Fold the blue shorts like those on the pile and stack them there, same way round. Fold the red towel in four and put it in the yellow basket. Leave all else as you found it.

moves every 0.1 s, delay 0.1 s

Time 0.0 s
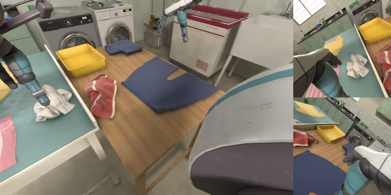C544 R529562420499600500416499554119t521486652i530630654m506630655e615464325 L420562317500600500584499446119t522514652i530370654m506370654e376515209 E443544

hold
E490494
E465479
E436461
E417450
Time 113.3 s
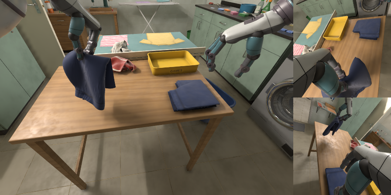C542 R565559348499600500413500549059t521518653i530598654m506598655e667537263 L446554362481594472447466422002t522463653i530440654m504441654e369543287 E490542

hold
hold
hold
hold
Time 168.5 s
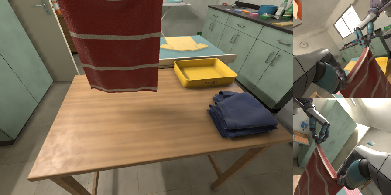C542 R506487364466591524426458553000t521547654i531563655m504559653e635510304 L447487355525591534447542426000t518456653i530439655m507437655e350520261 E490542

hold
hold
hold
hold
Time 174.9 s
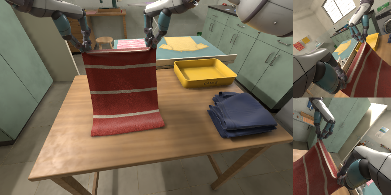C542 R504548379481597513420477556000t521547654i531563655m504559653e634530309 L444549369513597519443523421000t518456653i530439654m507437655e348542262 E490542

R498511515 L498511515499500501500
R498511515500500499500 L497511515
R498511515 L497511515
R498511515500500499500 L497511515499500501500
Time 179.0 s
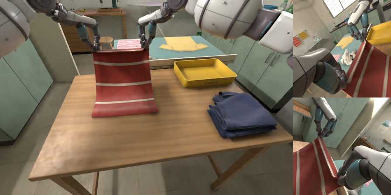C542 R496564421485598510420482557000t521547654i531563655m504559653e608536327 L437565411510598514443518420000t518456653i530439654m507437655e368547286 E490542

R501499502 L500499502
hold
hold
hold
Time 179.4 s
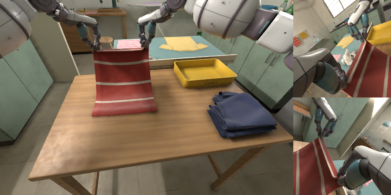C542 R496564422486598511420482557000t521547654i531563655m504559653e608536327 L437565412510598515443518420000t518456653i530439654m507437655e368547286 E490542

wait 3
R501497497 L500497497
R501494493 L500494493
R502488489 L501489488
R503484485501500501500e510491495 L502484484501500499500
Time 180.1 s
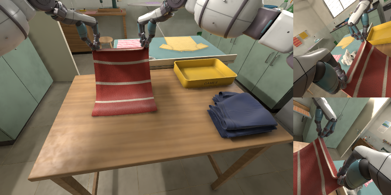C542 R496563420486598511420482557000t521547654i531563655m504559653e609535326 L437563410510598515443518420000t518456653i530439654m507437655e367547285 E490542

R503480481e515489491 L502480481
R503479479501500501500 L503479479501500499500
R504478479500500502500 L503479478501500499500
R504479479500500502500 L503480478501500499500e489491488
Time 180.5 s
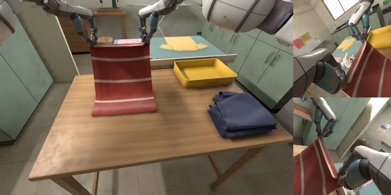C542 R498554412484598512420480557000t521547654i531563655m504559653e614531323 L439555402511598517444520420000t518456653i530439654m507437655e363544281 E490542

R504478479501500501500 L503479478501501499500e490490489
R503478478501500501500 L503478478501501499500e490492488
R504478478 L503479478501500499500e491493489
R504478478500500501500 L503479478501500499500e492493490
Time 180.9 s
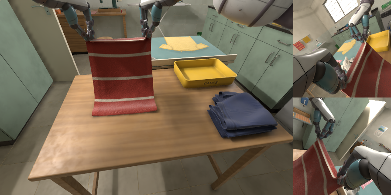C542 R499545402482597514421477557000t521547654i531563655m504559653e620529319 L440546392513597519444523421000t518456653i530439654m507437655e358541276 E490542

R504480478500500502500 L503479478501500499500e491493488
R504480478501499502500 L503479478501500499500
R504478478 L504479478501500499500
R504478478501500501500 L504479478501500499500
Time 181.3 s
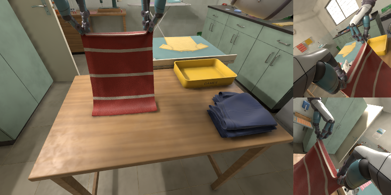C542 R501536393479597515421474556000t521547654i531563655m504559653e626526315 L442537383514597521444525421000t518456653i530439654m507437655e355538271 E490542

R503477478501500502500 L502477478501500498500
R504476478e510490490 L503476478
R504475478500500501500e508488491 L504476478501501499500e494488490
R503475478501500501500e507490492 L503476477501501499500e495488491
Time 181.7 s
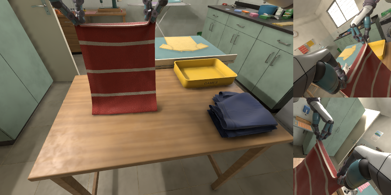C542 R503525383477596517422472556000t521547654i531563655m504559653e630522311 L444526373516596523445528421000t518456653i530439654m507437655e352535267 E490542

R503475478501500502500e508493492 L503475477501500499500e494489490
R504478478e509494491 L504479477501500499500
R504480478500499502500e508493491 L504479478502500499500
R504481477501499502500 L503482477501500499500
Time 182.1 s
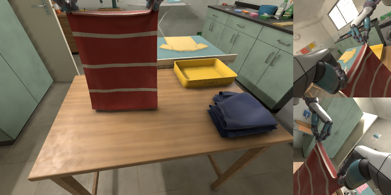C542 R504514372474595518423469555000t521547654i531563655m504559653e634517306 L445515362518595526445531422000t518456653i530439655m507437655e349529261 E490542

R504484476 L503484476501500498500
R504488475501500501500 L504488475
R504491474 L504492474501500499500
R505493474500500501500e510497489 L504493474
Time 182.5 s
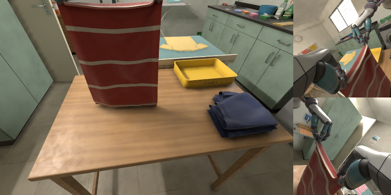C542 R506509363473594520423466555000t521547654i531563655m504559653e638516303 L447510353519594527446533423000t518456653i530439655m507437655e347528258 E490542

R505494473500500501500e512497487 L504495473
R505495472500500501500e512498487 L505495472501501499500
R505496471500500501500e511498487 L505496471
R504495470 L504495470
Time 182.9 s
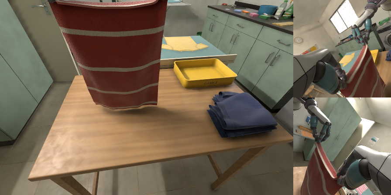C542 R508507351471594521424465555000t521547654i531563655m504559653e642516298 L449508341521593529446536424000t518456653i530439655m507437655e344528252 E490542

R505496469 L505497469500500500500
R505497470500499501500 L505497469
R505498472 L505498472500500499500e494496484
R504499475 L504499475500500499500
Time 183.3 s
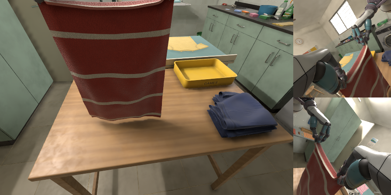C542 R510505336470593521424463554000t521547654i531563655m504559653e648516291 L451506326521593530446537424000t518456653i530439655m507437655e340527244 E490542

R503499481500500500500 L503500481
R502500488 L502500488
R501500495 L501500496
hold
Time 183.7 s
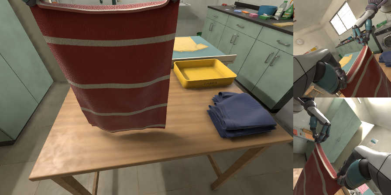C542 R512505330470593522424463554000t521547654i531563655m504559653e650516289 L452506320521593530446537424000t518456653i530439655m507437655e339526241 E490542

hold
hold
hold
hold
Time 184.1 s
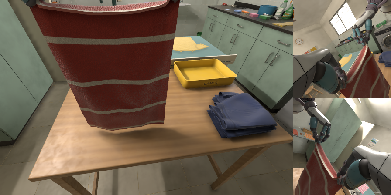C542 R512505330470593521424463554000t521547654i531563655m504559653e650516289 L452506320521593530446537424000t518456653i530439655m507437655e339526241 E490542

hold
hold
B496499500
B484499499
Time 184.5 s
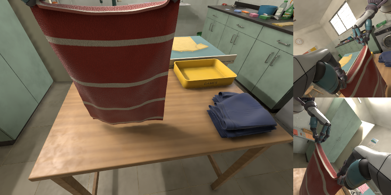C542 R512505330470593521424463554000t521547654i531563655m504559653e650516289 L452507320521593530446537424000t518456653i530439655m507437655e339526241 E490542

B469498499
L501497493501500500500 B455498498
B447497498
B446497498
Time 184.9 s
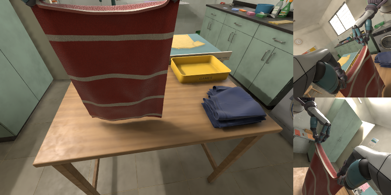C542 R512506330470593521424464554000t521547654i531563655m504559653e649516292 L452507320522593529446537424000t518456653i530439655m507437655e339526243 E490542

B452498498
B464498499
B480499499
hold
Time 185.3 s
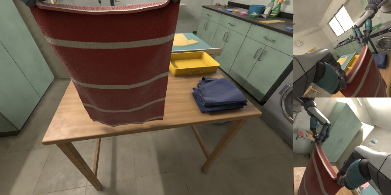C542 R512505330470593522424463554000t521547654i531563655m504559653e649516291 L452506320521593530446537424000t518456653i530439655m507437655e339527243 E490542

hold
hold
hold
hold
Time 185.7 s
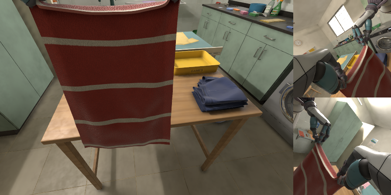C542 R512506330470593521424463554000t521547654i531563655m504559653e650516288 L452507320522593530446537424000t518456653i530439655m507437655e340526240 E490542

hold
hold
hold
hold
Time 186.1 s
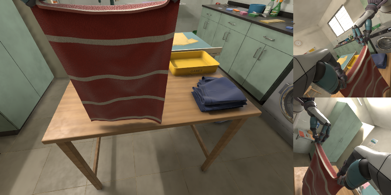C542 R512505330470593521424463554000t521547654i531563655m504559653e650516289 L452507320521593530446537424000t518456653i530439655m507437655e339526240 E490542

hold
hold
hold
hold
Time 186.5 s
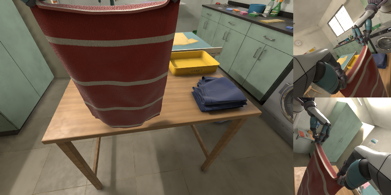C542 R512505330470593521424463554000t521547654i531563655m504559653e650516289 L452507320521593530446537424000t518456653i530439655m507437655e339527241 E490542

hold
hold
hold
hold
